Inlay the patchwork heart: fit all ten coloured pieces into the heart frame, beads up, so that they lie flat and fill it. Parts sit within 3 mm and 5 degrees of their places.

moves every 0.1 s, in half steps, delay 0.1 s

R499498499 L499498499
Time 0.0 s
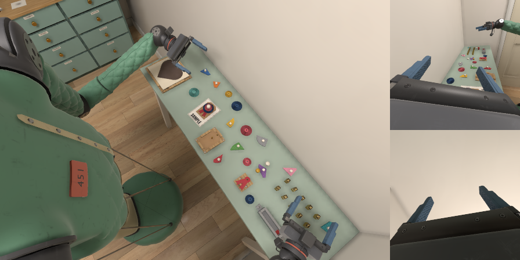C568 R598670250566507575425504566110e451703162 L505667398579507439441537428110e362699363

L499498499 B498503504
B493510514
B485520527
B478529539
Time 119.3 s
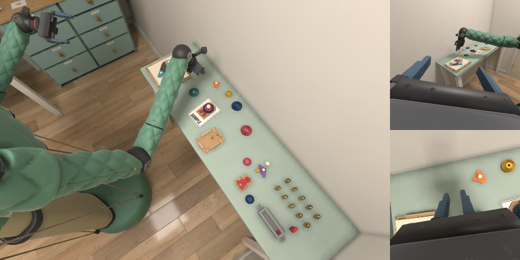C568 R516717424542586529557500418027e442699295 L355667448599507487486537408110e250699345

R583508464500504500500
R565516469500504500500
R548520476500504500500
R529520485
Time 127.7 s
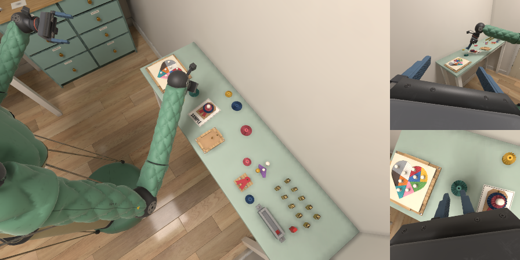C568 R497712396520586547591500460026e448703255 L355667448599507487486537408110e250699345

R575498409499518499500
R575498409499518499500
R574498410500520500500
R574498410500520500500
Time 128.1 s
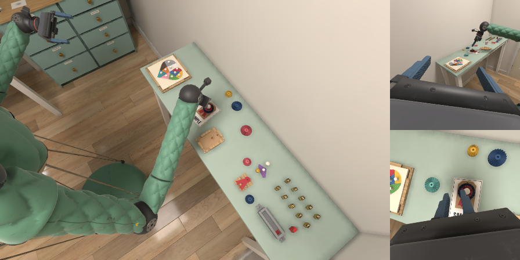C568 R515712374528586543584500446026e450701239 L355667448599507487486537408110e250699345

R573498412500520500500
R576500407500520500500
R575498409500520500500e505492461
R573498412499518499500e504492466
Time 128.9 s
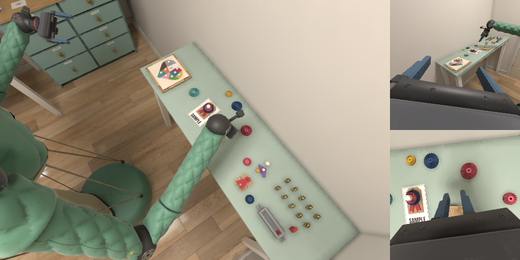C568 R546713337538586534566501425026e451697220 L355667448599507487486537408110e250699346

R575498409499520499500
R573498412500520500500
R571498411500518500500
R572498409500518500500
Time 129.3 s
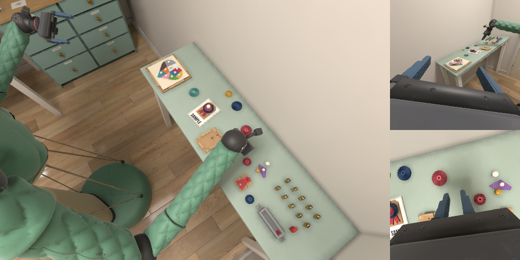C568 R560713320542586529556500417026e453694216 L356667448599507487485537408110e250699346

R570504412500520500500
R563512420499518499500
R555520429499516499500
R541528448500514500500
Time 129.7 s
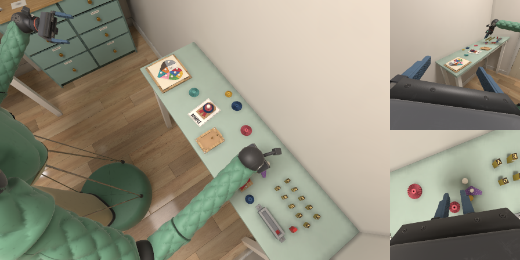C568 R575715302545586523544501410026e455692211 L356667448599507487485537408110e250699346

R527534463500512500500
R512530481499508499500
R501518493499504499500
R497508497
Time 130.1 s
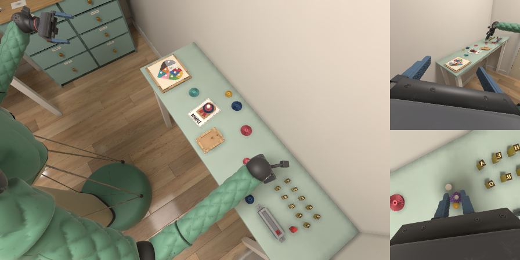C568 R582722294547586519537500407026e455692211 L356667448599507487485537408110e250699346

hold
hold
hold
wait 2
R497494503
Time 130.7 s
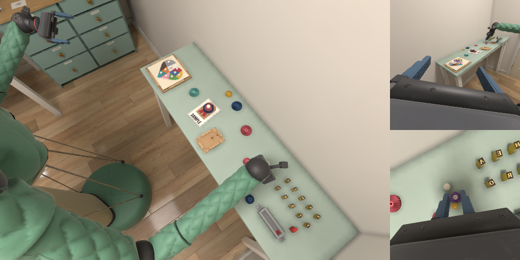C568 R582723294547586518536500407026e454692211 L356667448599507487485537408110e250699346

R496494504
R496496502
hold
hold
R497506500
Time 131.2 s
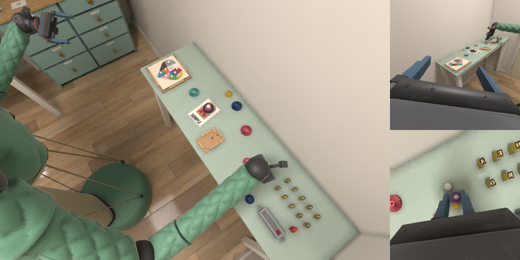C568 R582723294547586518536500407026e454692212 L356667448599507487485537408110e250699346

R496516499
R494520500
R494518500
R497518500
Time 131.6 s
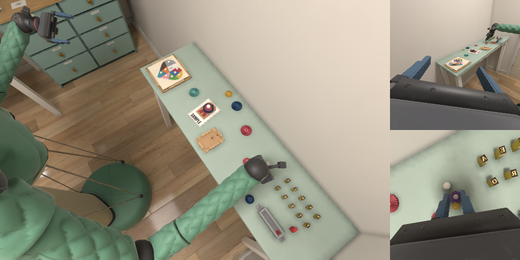C568 R582726294547586518536500407026e453693212 L356667448599507487485537408110e250699346

R499520499
R499512499
R499504499
hold
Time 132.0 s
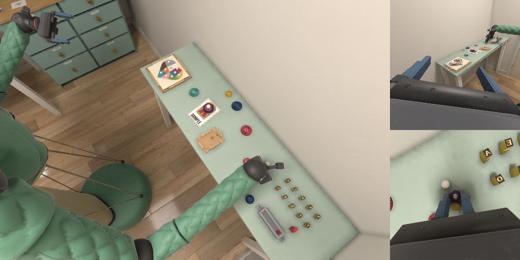C568 R581731294547586518536500407026e452694213 L356667448599507487485537408110e250699346

R499496499500500500480
hold
R497496500
hold
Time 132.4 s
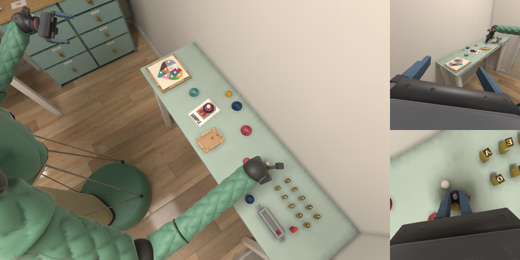C568 R582731294547586518536500407012e452694213 L356667448599507487485537408110e250699346

hold
hold
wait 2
R499480499
R497462500500502500500
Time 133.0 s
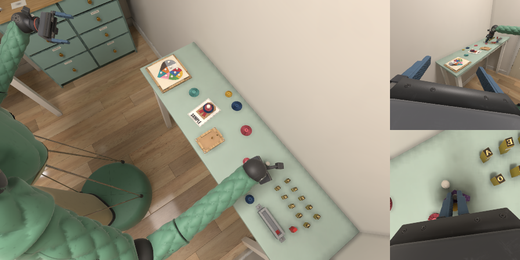C568 R582731294547586518536500407012e452694213 L356667448599507487485537408110e250699346

R491440508500504500500
R479428521500504500500
R462428543500506500500
R445440566500508500500
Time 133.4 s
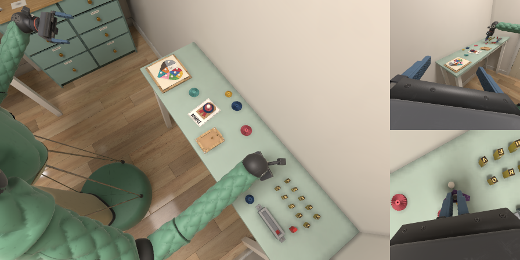C568 R579718297548586517534500406012e453693213 L356667448599507487485537408110e250699346

R435462579500508500500
R431478584500508500500
R426490587500508500500
R429494584500508500500
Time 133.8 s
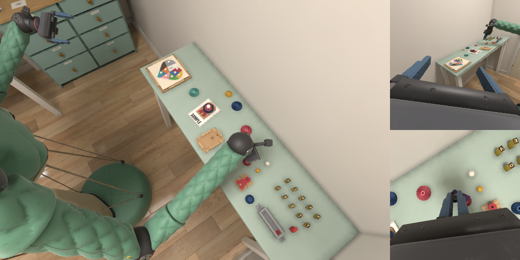C568 R563712316549586514527500404012e449699225 L356667448599507487485537408110e250699346

R429496584500508500500
R429496587500506500500
R427498585500506500500
R430498585500508500500
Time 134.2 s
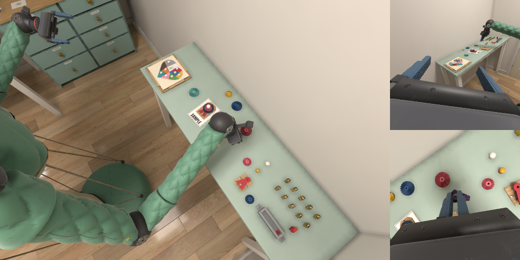C568 R550712332549586511523500403012e444703235 L356667448599507487485537408110e250699346

R430498582500508500500
R429498587500508500500
R430498582500508500500
R430498582501508501500
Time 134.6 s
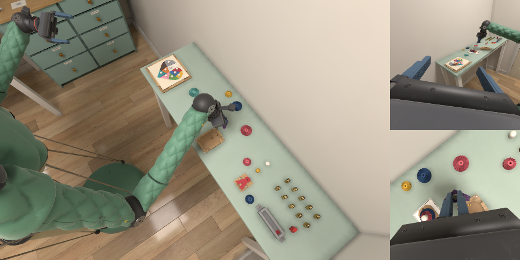C568 R536712351550586508517499401012e438706249 L355667448599507487486537408110e250699346

R430498582501508501500e472506571
R433498582500508500500e476504569
R431498584500506500500
R429498584500506500500
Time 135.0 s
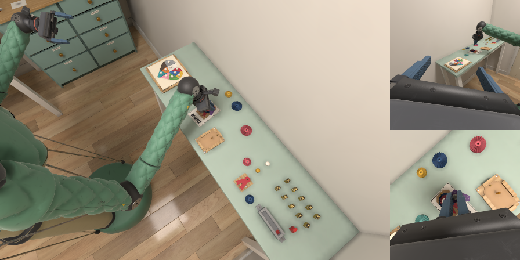C568 R521712369550586505511500401012e431708264 L355667448599507487486537408110e250699345

R430496582500508500500
R430498585501508499500
R431498584500508500500e472492574
R430498582501508501500e472488574
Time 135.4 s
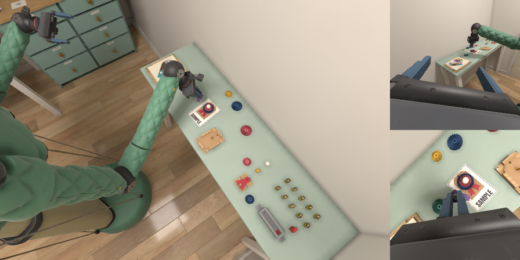C568 R504712389551586502505499400012e422707283 L355667448599507487486537408110e250699345

R430498582501508501500e471486575
R429498584501508501500
R431496584500506500500
R431496584500506500500e475478574
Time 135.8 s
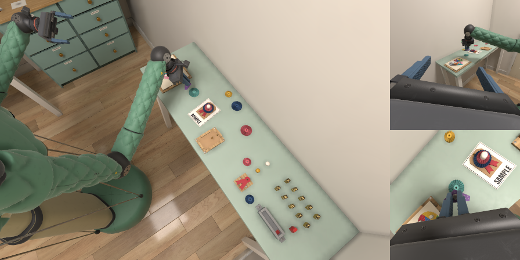C568 R491712405550586500499500400012e416705294 L355667448599507487486537408110e250699345

R430496582501508499500e505476563
R429496584503508500500e514474563
R434498581501508501500e515472567
R431500581501508501500e514468571
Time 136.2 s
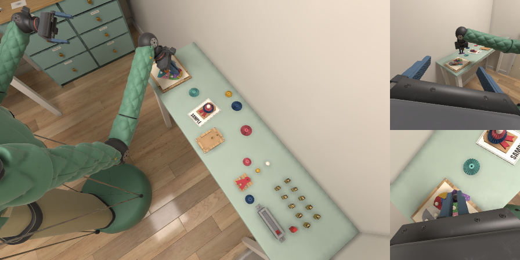C568 R474712426551586496493500400012e415700310 L355667448599507487486537408110e250699345

R435504576500506500500e517466566
R439508572500506500500e515464564
R448516558501506501500e513468554
R456524549501504501500e514472547
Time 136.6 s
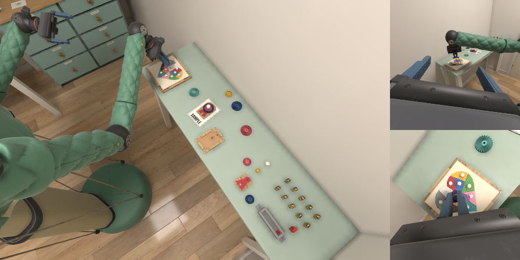C568 R463713440551586494488500401012e418695320 L355667448599507487486537408110e250699345

R471532533501502501500e506480535
R481534521501502501500e495486527
R489530509501502501500e491492519
R496522502501502501500
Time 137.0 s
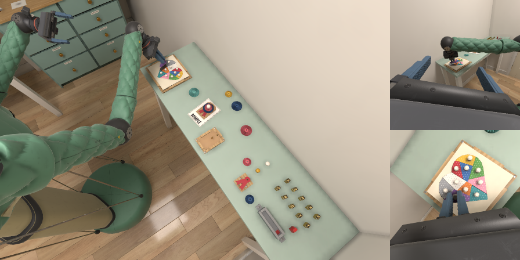C568 R457721447551586493486500401012e419691325 L355667448599507487486537408110e250699345

R500514497
R501508496
R501504496
hold
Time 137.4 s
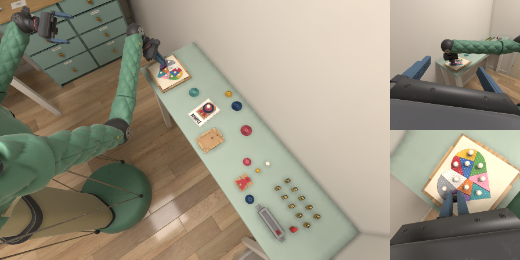C568 R457724447550586493485500401012e418691326 L355667448599507487486537408110e250699345

R501498499
hold
hold
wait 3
R502498494
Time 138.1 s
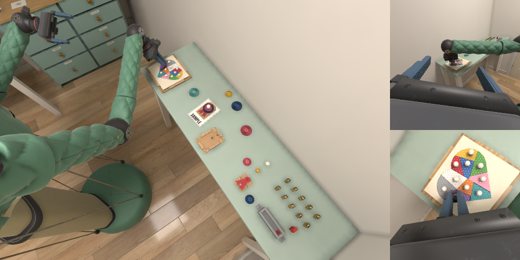C568 R457724447550586493485500401012e418691326 L355667448599507487486537408110e250699345

hold
hold
R500496497
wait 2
R500500497499502501500
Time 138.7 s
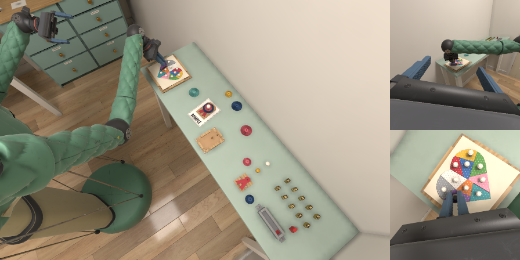C568 R457725447550586493485500401012e418692325 L355667448599507487486537408110e250699345

R497502497500502503500
R497504497500502503500
R500506497
R500506497
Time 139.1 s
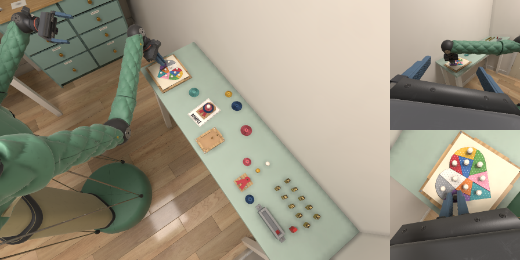C568 R456726447549587492484499401012e417692326 L355667448599507487486537408110e250699345

R500504497
R500504497
R501504499
R500504497
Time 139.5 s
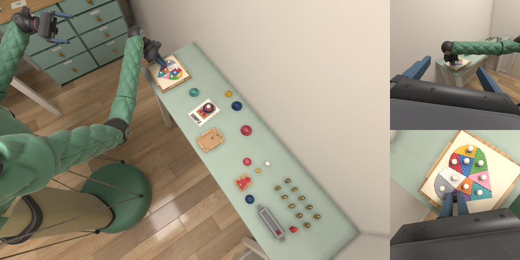C568 R457727447549587492484499401012e417692326 L355667448599507487486537408110e250699345

R500500497500500500510
R500498497500500500508
hold
hold
